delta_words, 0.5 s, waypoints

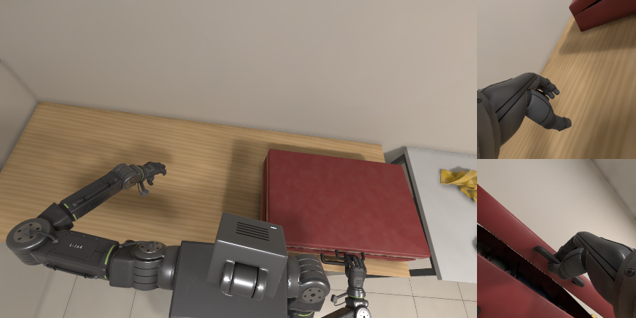R 561 1017 101, 6 48 87, 3 -88 48, 0, tips 14 32 104, 17 39 104, 4 34 102, -10 39 100, -22 44 92. L -224 1008 398, 0 100 0, -63 0 -78, 50, tips 12 -8 105, 18 -70 105, 3 -70 105, -11 -71 102, -23 -73 92. Base. Camera 1965, 11 89 45, 99 -12 0

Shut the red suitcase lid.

R down 19 near 4 tipaway 0t504528486i499482490m500498498r500500500l501497499 L right 0 tipaway 0 close 1t500500500i500500500m500500500r500500500l500501500 B500500500
